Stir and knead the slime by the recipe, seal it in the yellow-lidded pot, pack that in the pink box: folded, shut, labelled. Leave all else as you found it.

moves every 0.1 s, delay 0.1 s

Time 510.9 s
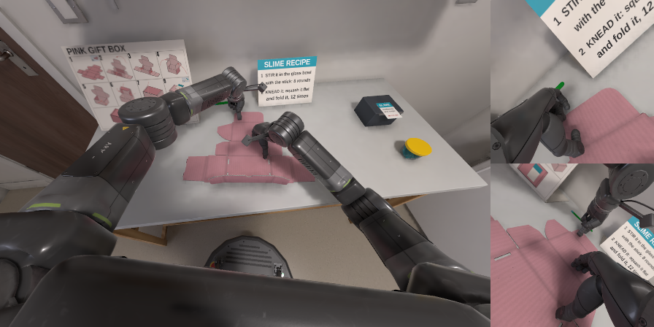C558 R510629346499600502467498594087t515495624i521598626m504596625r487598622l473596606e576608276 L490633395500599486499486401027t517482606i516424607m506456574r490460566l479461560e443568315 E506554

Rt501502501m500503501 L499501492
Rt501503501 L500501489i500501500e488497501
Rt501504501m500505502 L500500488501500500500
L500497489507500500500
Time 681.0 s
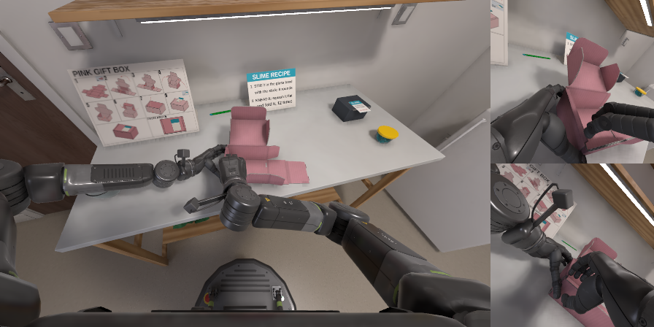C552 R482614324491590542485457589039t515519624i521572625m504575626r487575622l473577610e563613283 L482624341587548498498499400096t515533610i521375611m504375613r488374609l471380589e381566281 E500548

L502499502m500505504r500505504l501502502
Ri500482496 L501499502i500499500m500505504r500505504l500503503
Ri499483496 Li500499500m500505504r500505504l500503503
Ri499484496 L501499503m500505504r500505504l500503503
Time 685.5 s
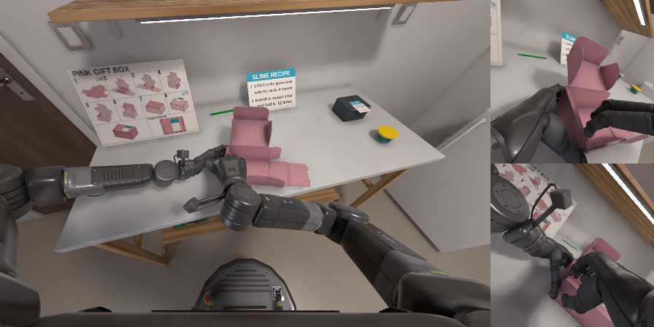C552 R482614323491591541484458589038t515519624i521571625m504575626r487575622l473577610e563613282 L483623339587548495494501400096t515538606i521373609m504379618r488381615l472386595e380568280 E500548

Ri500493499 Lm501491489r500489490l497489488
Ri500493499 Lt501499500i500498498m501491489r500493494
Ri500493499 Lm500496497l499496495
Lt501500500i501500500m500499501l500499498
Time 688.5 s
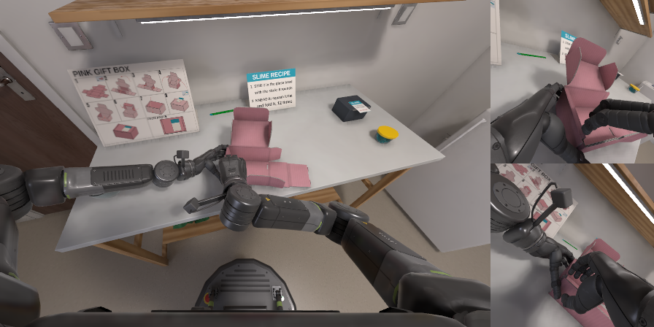C552 R482614323491591541484458589040t515519624i521574626m504575626r487575622l473577610e563613283 L483623339587548494493500400096t515525615i521371607m504374611r488378611l471382591e380568280 E500548

Li500511506r500502501
L502500502t502483506i500512506m500505502r500502501l501501501
Lm500505502
Ri501496500 Lm500506502
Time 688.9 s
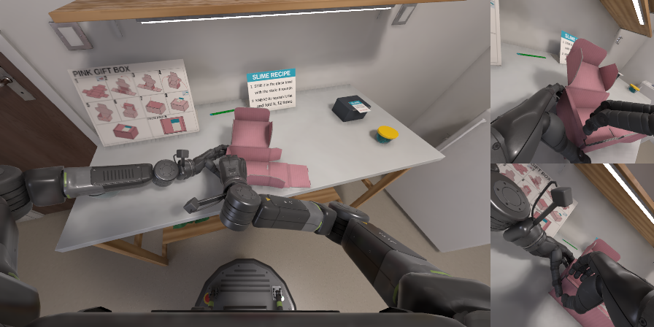C552 R482615323492591541484458590040t515519624i521575625m504575626r487575622l473577610e563613283 L483623339587548494493500400096t514519618i521373609m504377613r488380612l471381590e380569280 E500548

Li500511506m500506502r500501501l500501501
L502500501
Lt502485505i499512507m499506503
Ri501495501
Lt502485505m499506503r500501501l500501501
hold
Lt502485505i500513507m500507503r500502501
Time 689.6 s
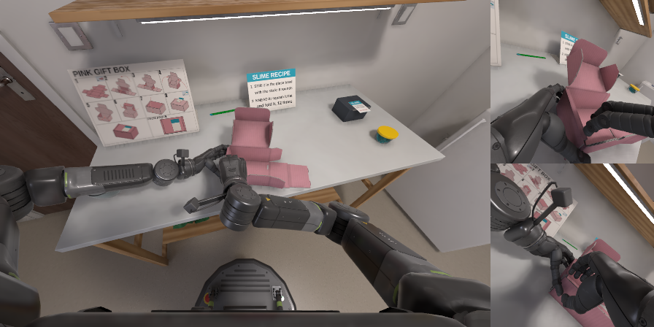C552 R482615323492591541484458590040t515519624i521575626m504575626r487575622l473577610e563613283 L483623340587548494493501400096t514517619i520375610m504378614r488381614l472383592e380569280 E500548

Ri501495499 L502500501t501493503i500506504m500503502r500501500
L502499501500502501500t500501500i500499500m500500499r500499499l500499499
L502499502500504501500t500501499i500499499m500499499r500498498l500498498
L501498502499505500500t499502499i500498498m500498498r500497498
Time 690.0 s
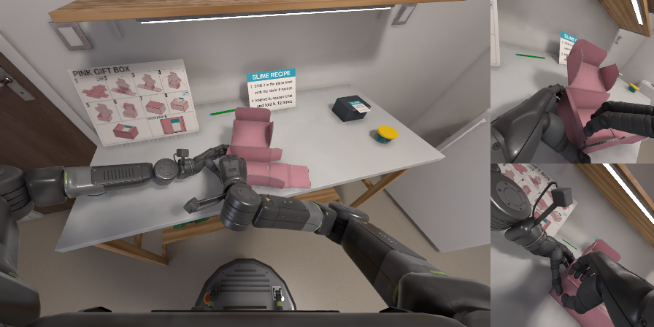C552 R482615323491591541484458589040t515519624i521575626m504575626r487575622l473577610e563613283 L483623340587549492490501401096t514519618i520373610m504378614r488382614l472383592e380569280 E500548

Ri501494499 L499498503499505500500t499502499m500497498r500496498l499497497
L498498503500504500500t501503499m500496497r500496498l499497497
L498499502500503500500t502511491i500499499m500494495r500491493l498495494
L499499501500502500500t502513490r500492493l498495494
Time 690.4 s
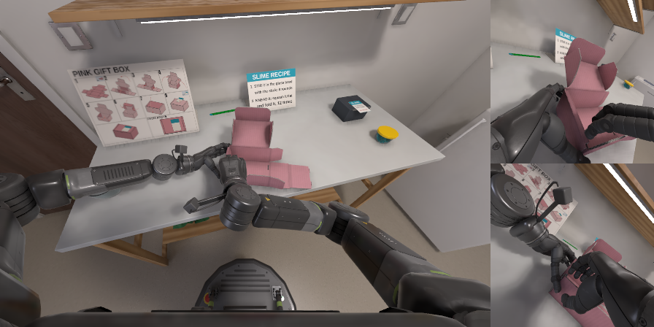C552 R482615323491591541484458590041t515519624i522575625m504575626r487575622l473577610e563613283 L482623340586548486484500401096t514524616i520372608m504373611r488376610l471379589e380574277 E500548

Ri500493500 Li501499499r500493494
Ri499493500 Lt500505495i501499499m500498499
Ri499492500 Lt500503498
Ri499492499
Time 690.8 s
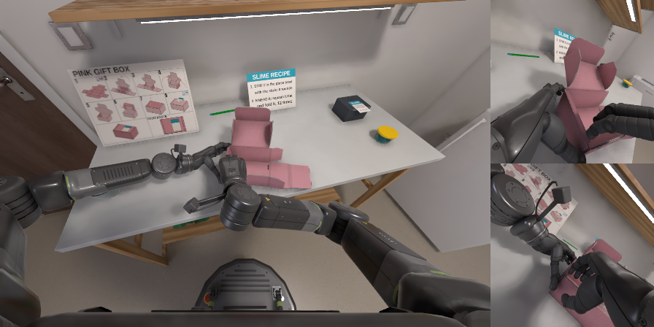C552 R482615323491591541484458589041t515519624i521575626m504575626r487575622l473577610e563613283 L482623340586548485483500401096t515535607i521371607m504370608r488370604l469376585e380574277 E500548

hold
Lt500496504i500505504m500505504r500505504l502505506
Ri500492499 L501500499t500496505
Li500504504m500505504r500504504l502505505
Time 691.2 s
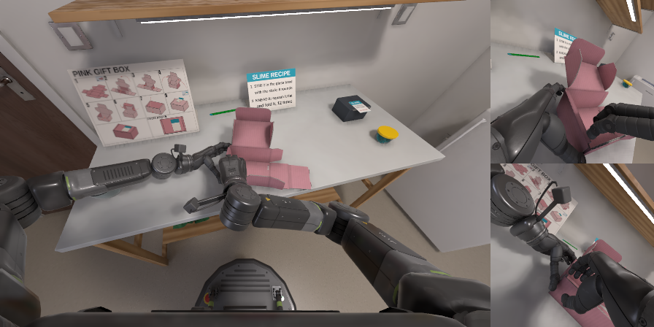C552 R482615323491591541484458589040t515519624i521575625m504575626r487575622l473577610e563613283 L482623340586548485483500401096t515534608i521373609m504372610r488372606l470379588e380574277 E500548

Lt500497503i500503503m500505504r500504504l501505505
Lt500497502i500498499m500504504r500504504l500505505
Lt500497502m500504504r500505504l500505505
Ri500492499 L501500500t500497502m500505504r500505504l500505504
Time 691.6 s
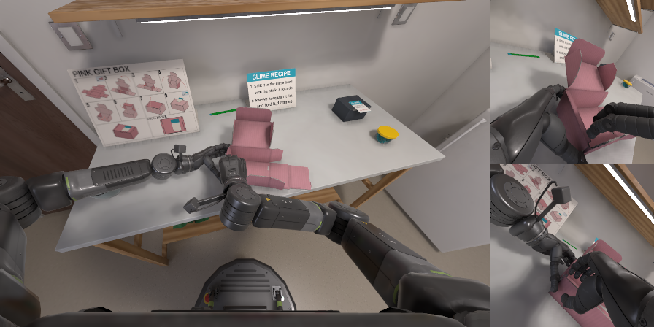C552 R482615323491591541484458589040t515519624i521575625m504575626r487575622l473577610e563613283 L482623340586548485483500401096t515529613i521373610m504378616r488378612l472387596e380574277 E500548

L501500501t500497502m500506504r500506504l500505504
R501506500 Lt500497502m500506504r500505504l500504503
R501505500 Lt500497502m500501500r500506504l500504503
R501503499 L502499500t500497502m500499499r499505503l500507504
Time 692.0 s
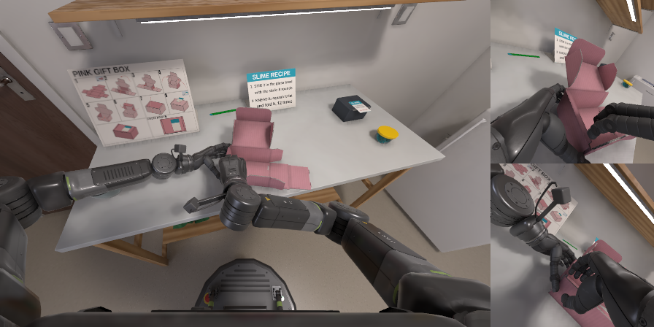C552 R482614323491591541484458590040t515519624i521574625m504575626r487575622l473577610e563613283 L482623341586548486483500401096t515525616i521373609m504382619r488384617l472392600e380574277 E500548

R501502499 L502499500t500496502r499506503l500506504
R501501499 Lt500496502r500501500
Lt500496502l500501500
Lt500498501i500501501m500501500r500496497l500494496
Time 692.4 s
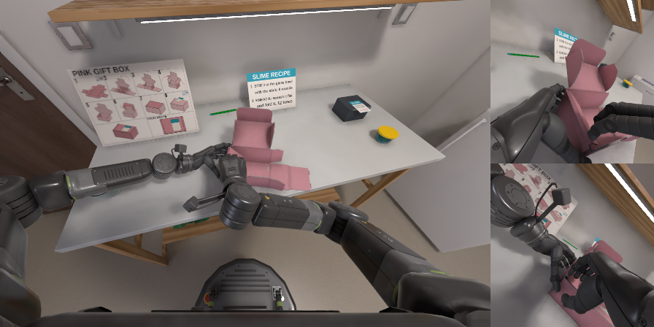C552 R482614323492591540484459590040t515519624i521573625m504575626r487575622l473577610e563612283 L482623340586548485483500401096t515522618i521373609m504381618r487387618l472398604e380574277 E500548

Lt500494502i500505503m500503501l500488491
L501499500t501486504i499508504m500506501
Lt501481506i499510505m500507502r500501500
hold
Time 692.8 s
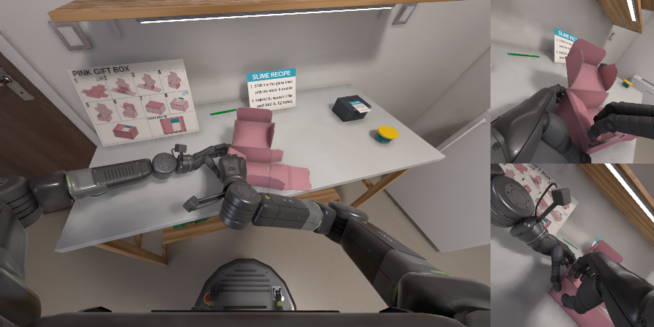C552 R482614323492591540484459590040t515519624i521574625m504575626r487575622l473577610e563612283 L482623340586548485483500401096t515516619i521379613m504384618r487383616l472387596e380574277 E500548

Ri500494499 Lt500485504i500505503m500506502l500500501
hold
Li500503502m500506502
Lt499488503i500504502l500501501
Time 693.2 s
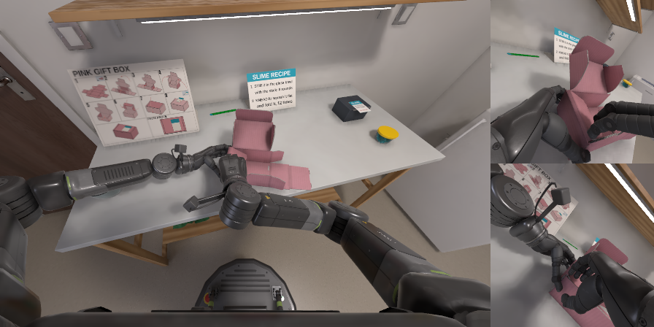C552 R482614323492591540484459590040t515519624i521574625m504575626r487575622l473577610e563613283 L482623340586548485483500401096t515512621i520383615m504386619r487385616l472387596e380574277 E500548

Lm500506502l500501501
Lt499487503
Li501504502m500507502l500502501
Lt500486503
R501500499
R501494499i501495499 Li500505502
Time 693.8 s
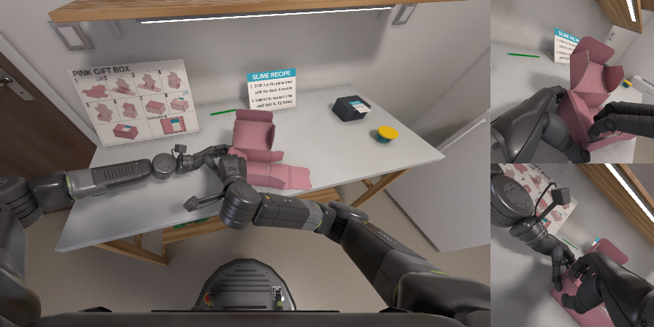C552 R482614323492591540484460590040t515519624i521573625m504575626r487575622l473577610e563612283 L482623340586548486483500401096t515512621i521384616m505386620r487385616l472389597e380574277 E500548

R500491500499504499500 Lm499507502
R498493502500512500500i500501500
R497498501500513500500i499504501
R498505500500508500500i499505501
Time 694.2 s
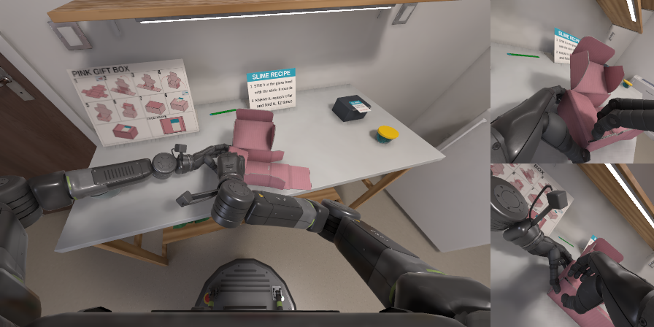C552 R482612323497592540495460592038t515519624i521571625m504575626r487575622l473577610e556612283 L482623341586548485483500401096t515511622i521384616m504386620r487385616l472389597e380574277 E500548

R501507499
R502507499
R502505499
R501506500
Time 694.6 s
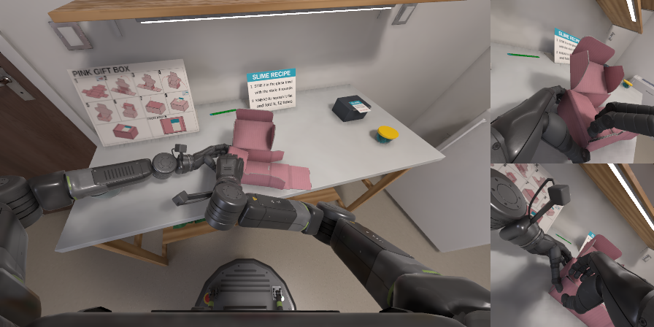C552 R482614324498591540497460591040t515519624i521575625m504575626r487575622l473577610e555613283 L482623341586548486483500401096t515511622i521384616m504386620r487385616l472389597e380574277 E500548

R501507500e503500501 Lt499488502i500506503m499508502r500501501l500500501
R502509501
R502509501i501499500
Lr501503501
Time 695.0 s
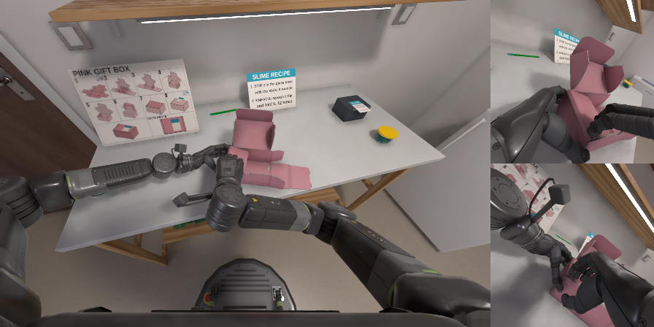C552 R481614324497591542497458591041t515519624i521576625m504575626r487575622l473577610e556613283 L482623341586548486483500401096t514510621i520383615m504386621r487385616l472389598e380574278 E500548

Ri501498500
hold
hold
Ri500497501
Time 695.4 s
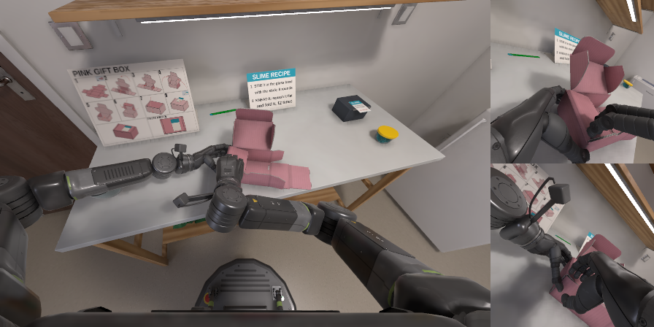C552 R481614324497591542497458591041t515519624i521576625m504575626r487575622l473577610e556613283 L482623341586548486484500401096t514511621i520383616m504386621r488385617l472389598e380574278 E500548

Lt500494502i501504502m500504501r500501501
Lt501500500i500500501m500500501r500499500
Ri500497501 Lt500501499i500499499m500499499r500499499l500499499
Ri500496500 Lt499501499i500499498m500498498r500498498l500498498
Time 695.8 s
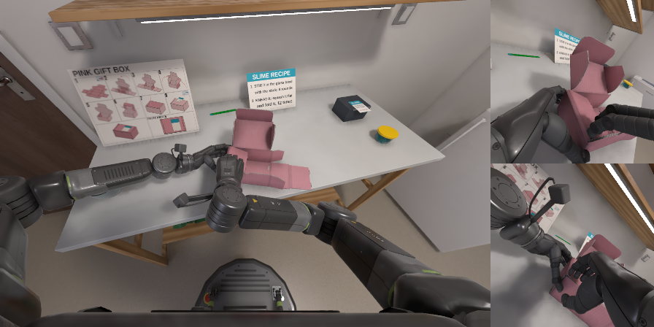C552 R481614324497591542497458591040t515519624i521575626m504575626r487575622l473577610e556613283 L482623341586548486483500401096t515512621i520381615m504384621r488384616l472389598e380574278 E500548

Lt500502499i500499498m500498498r500498498l500497498
Lt500503499i500498498m500498498r500497498l500497497
Lt501512496i501492495m500490492r500492494l498491491
Lt502516493i501490494r500491494
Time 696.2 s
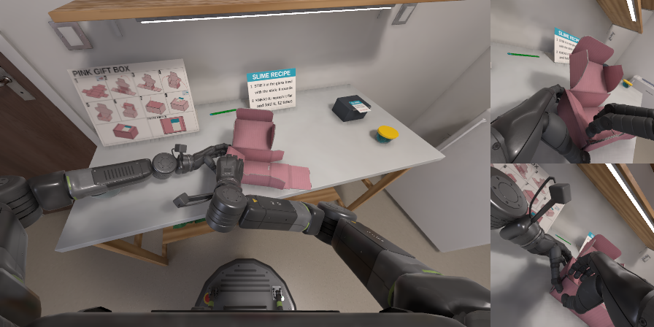C552 R481615324497591542497458591040t515519624i521575626m504575626r487575622l473577610e556613283 L482623341586548485483500401096t515517619i520378612m504380617r487380613l472385594e380574278 E500548

Lt500514493i501492495r500493494l499494494
Lt498508494r500496497
Lt500503497
Lt500503497i500502501l500499500
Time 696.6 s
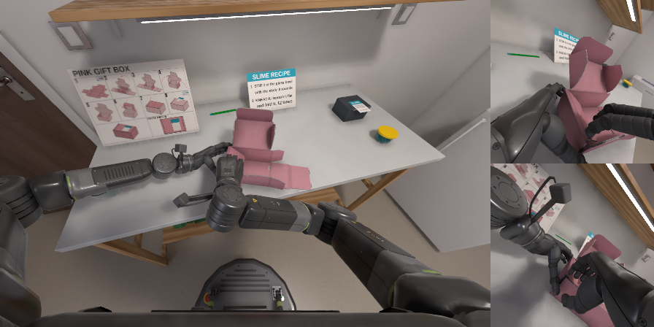C552 R481615324497591542497458591040t515519624i521575626m504575626r487575622l473577610e556613283 L482623341586548485483500401096t515531611i521370607m504373611r487373607l471379588e380574278 E500548

Lt501502498i500503503
Li500503503l500499499
Ri500496499
hold
L495496502
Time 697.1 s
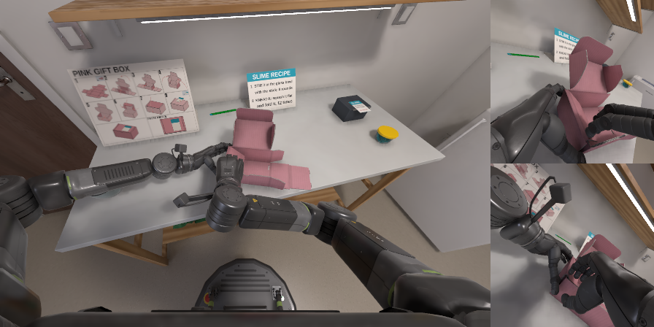C552 R481615324497591542497458591040t515519624i521575625m504575626r487575622l473577610e556613283 L482623341586548485483500401096t515533609i521373610m504373611r487373607l470378587e380574278 E500548

L484489506500502500500
L472482508
Ri500495500 L462477507
L465476505503504504500
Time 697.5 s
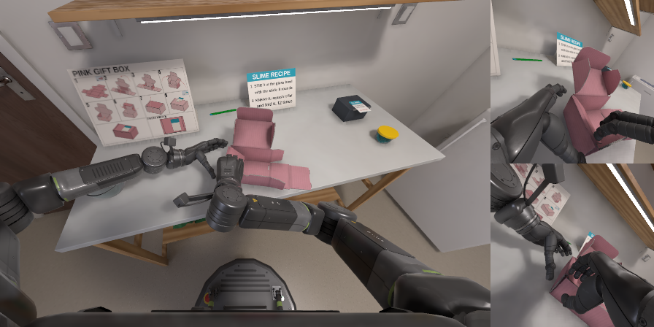C552 R481615324497591541497458591040t515519624i521575625m504575626r487575622l473577610e556613283 L472616343586548484482500402096t515533609i521373610m504373611r487373607l470378587e376574271 E500548

L477481504508512511500
L487484503511519517500e501481509
L491485501512522519500
Ri499495500 L490485500513522519500
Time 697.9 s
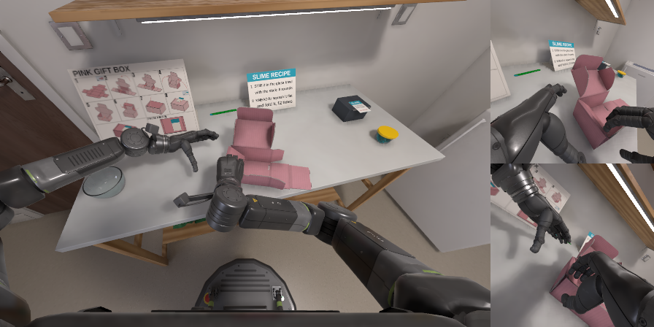C552 R482615324497591542497458591040t515519624i521575625m504575626r487575622l473577610e556613283 L464611344573564476463507407096t515533609i521373610m504373611r487373607l470378587e374569271 E500548

L490486499513522518500
L491485499513523518500
L492485499512522518500
Ri500495500 L494486499512522519500
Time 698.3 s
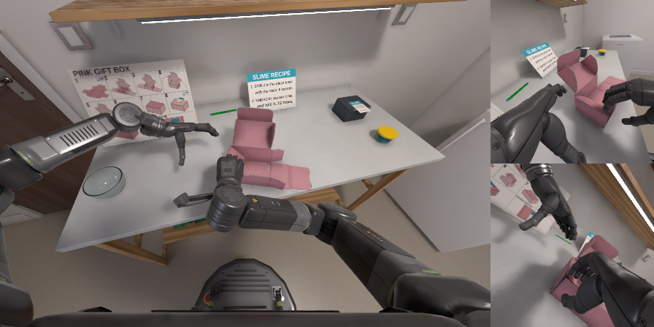C552 R482615324497591542497458591040t515519624i521574625m504575626r487575622l473577610e556613283 L458605343540587471430508429096t515533609i521373610m504373611r487373607l470378587e377562278 E500548

L498487498512522519500e510480515
L502488497514523514500
L505488496514524506500
L510490495514526499500
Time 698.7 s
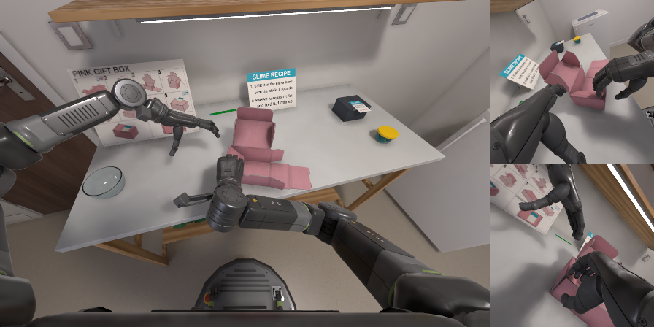C552 R481615324497591542497458591040t515519624i521574626m504575626r487575622l473577610e556613283 L457600342514597481410504457096t515533609i521373610m504373611r487373607l470378587e380556282 E500548

L515490496514527496500
L518491496514527495500
L520491496514527495500
Ri501496499 L517493497511521496500e509501509
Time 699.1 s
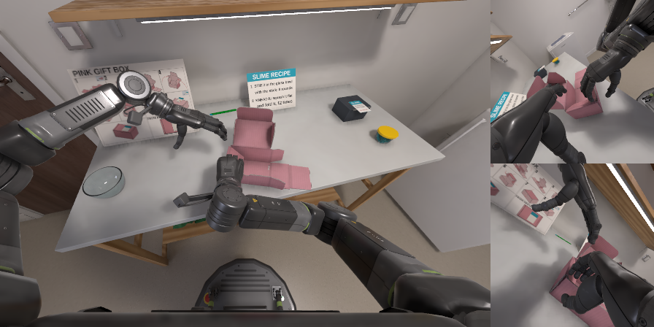C552 R482615324497591542497458591040t515519624i521574626m504575626r487575622l473577610e556613283 L463597341515599496401515496096t515533609i521373610m504373611r487373607l470378587e384559286 E500548

L509496499505511498500e505499505
L503499500501503499500
hold
hold
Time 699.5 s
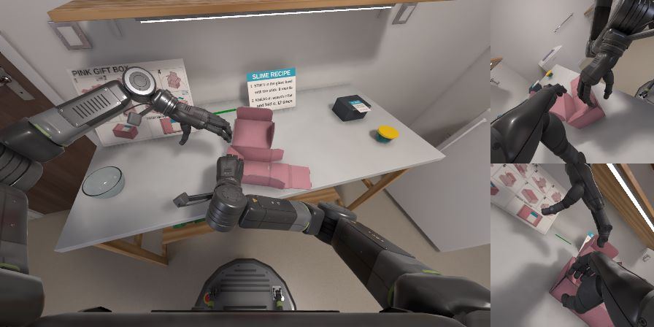C552 R481615324497591541497458591040t515519624i521574625m504575626r487575622l473577610e556613283 L465596341517598499402517507096t515533609i521373610m504373611r487373607l470378587e386559287 E500548

Li500501501
Ri500495500 Lt500495504i500506505m500503503r500501501
Lt502489509i500513511m500509508r500506505l500503503
Lt500483512i500515511m500516512r500513510l500507508
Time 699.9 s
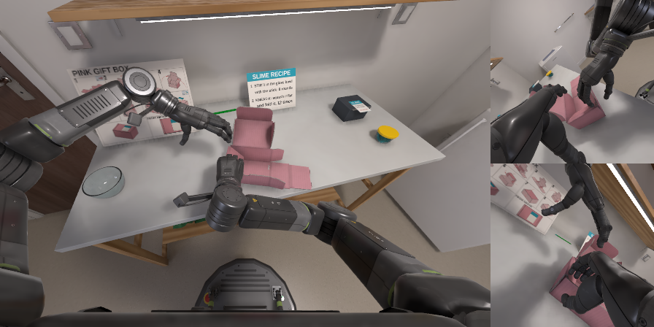C552 R482615324497591541497458591040t515519624i521574625m504575626r487575622l473577610e556613283 L466596341517598499402517507096t515529613i521378615m504376614r487374609l470378587e386559287 E500548

Lt499483510i500515509m500513509r500517512l500510510
Lt501489506i500511505m500512507r500511508l501512511
Ri499495500 Lt500494502m500507503r500509505
Ll501506504
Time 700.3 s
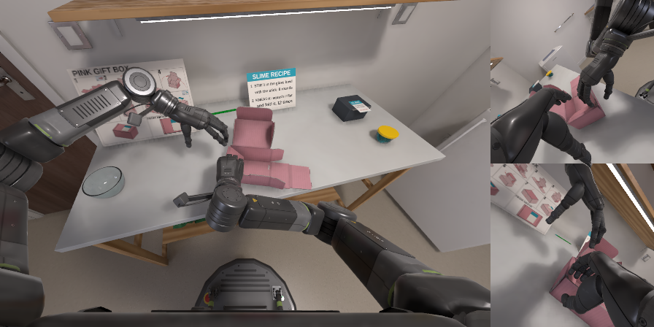C552 R482615324497591541497458591040t515519624i521574625m504575626r487575622l473577610e556613283 L465596341517598499402517507096t516513623i521394624m504392625r487390620l471391599e386559287 E500548

Ll501504503
Ri500496500
Lt500501500
hold
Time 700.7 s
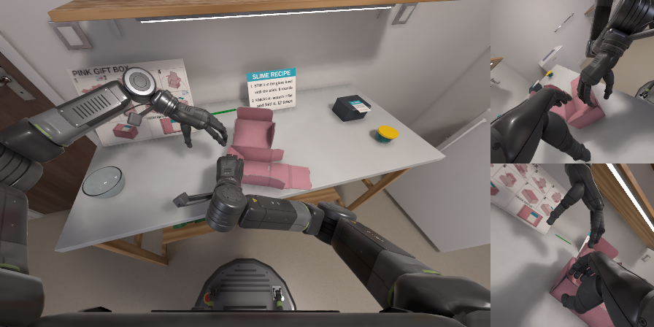C552 R481615324497591542497458591040t515519624i521574626m504575626r487575622l473577610e556613283 L465596341517598499402517507096t515512623i521394624m504393625r487393621l472395602e386559287 E500548

hold
hold
L515503501500503498500t500497501i500507501m500504500r500503500l500502501
L529507503500505496500t500492501i500512501m500509500r500509500l500506503
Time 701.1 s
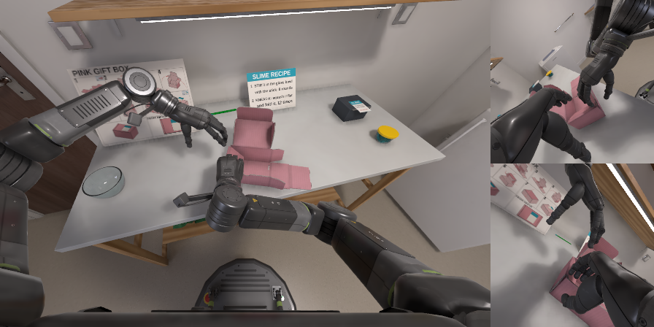C552 R482615324497591542497458591040t515519624i521574626m504575626r487575622l473577610e556613283 L467596341518598499402518508096t515512623i521396625m504394625r487393622l472396602e387560288 E500548

Ri501496500 L537510504499506495500t500489502i500515501m500513501r500512500l500508504
L535510505499506494500t500489500i500512500m500513500r500512500
L529514503499505495500t500488500i500512500m499512500r500512500l500504502e520511512
L520518502500504497500t500490500i500505500m499512500r500512500l500507503
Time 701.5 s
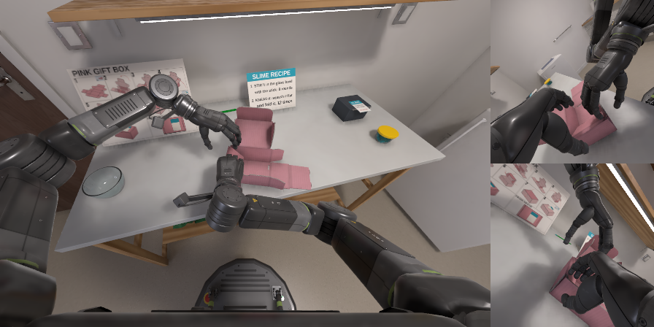C552 R481615324497591541497458591040t515519624i521574626m504575626r487575622l473577610e556613283 L481601342525597495405526516072t515498624i521413625m504410625r488408622l472404606e396565295 E500548

L511522501t499495500i500505500m500505500r500505500l500511503
L505523500t500496500m500505500r500505500l500510502
Ri500496499 L501516500t500496500
hold
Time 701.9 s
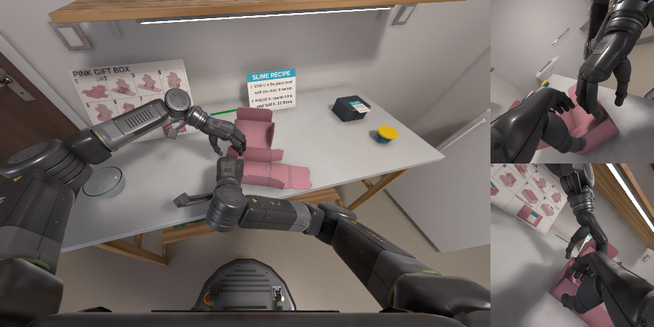C552 R481615324497591542497458591040t515519624i521574626m504575626r487575622l473577610e556613283 L484610342526596495405527518059t515492624i521418625m504417625r488416622l472415609e399570295 E500548

Li500502500
Ri499496500 Lt500492500i500505500m500503500
Lt500499500i500501500m500501500
Li500498500m500499500
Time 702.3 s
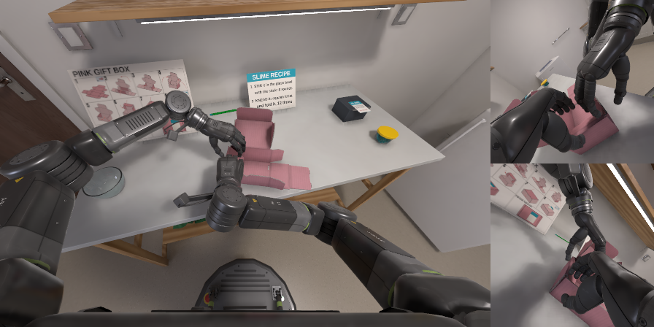C552 R481615324497591541497458591040t515519624i521574625m504575626r487575622l473577610e556613283 L484610343526596495405527518051t515486625i521421625m504419625r488417622l472415609e399570295 E500548

hold
L501501500m500499500
L501507500
L501514500500500499500
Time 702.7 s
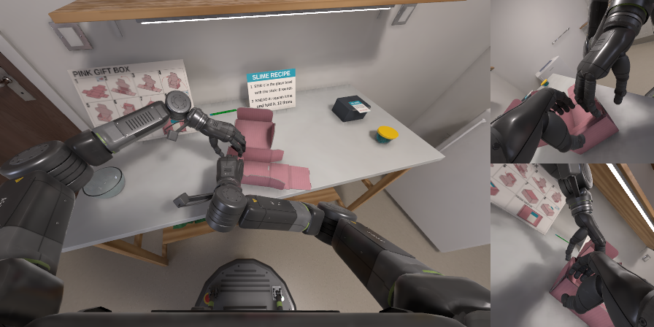C552 R481615324497591541497458591040t515519624i521574625m504575626r487575622l473577610e556613283 L484611343526596495405527518056t515488625i521418625m504418625r488417622l472415609e399570295 E500548

L501517500
L501517500
Ri501496500 L501515500e501504500
L500514500500500501500
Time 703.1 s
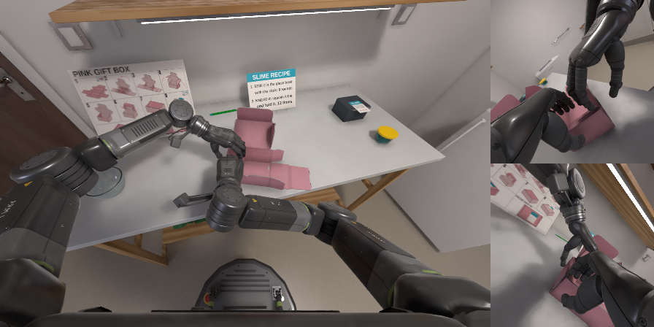C552 R481615324497591541497458591040t515519624i521574625m504575626r487575622l473577610e556613283 L484618343527596495406528518056t515488625i521418625m504418625r488417622l472415609e399574295 E500548

L500513500
R501506500 L500512499500500501500
L500507499
L500502500
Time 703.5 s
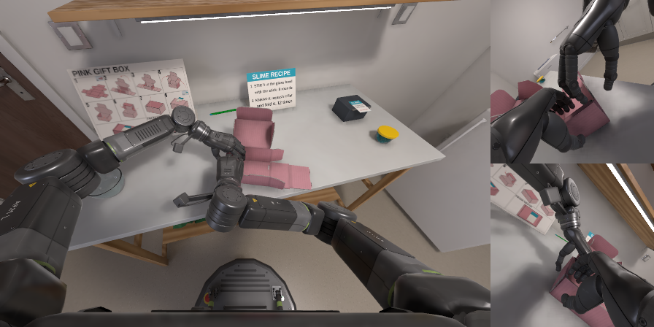C552 R481615324497591542497458591040t515519624i521574625m504575626r487575622l473577610e556613283 L484623342526596495405527518056t515488625i521418625m504418625r488417622l472415609e400575294 E500548

hold
hold
L501502500500500501500t500497500i500503500m500503500r500503500l500504500
Ri499496500 L500504500500500502500t500492500i500508500m500508500r500508500l500510500
Ri499496499 L499505501t500488500i500512500m500512500r500512500l500513500
